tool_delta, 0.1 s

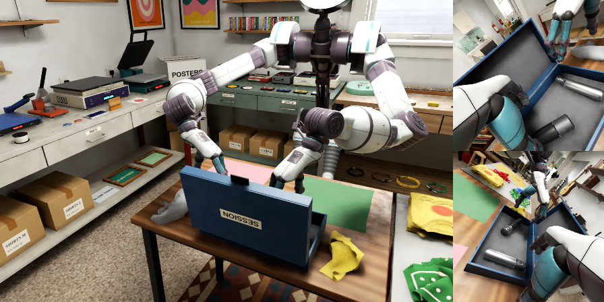R -70 506 874, -4 99 -11, 72 -5 -69, 119, tips 21 -14 152, 30 130 154, 6 130 155. L 166 520 765, 1 100 0, 79 -1 61, 84, tips 21 -6 153, 30 -110 155, 6 -110 154. Base. Camera 1456, -1 42 91, 100 2 0

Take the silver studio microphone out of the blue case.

R508524489500504489500t500500500i500500500m500500500 L500500500500500500500t500501500m500500500 B500500500
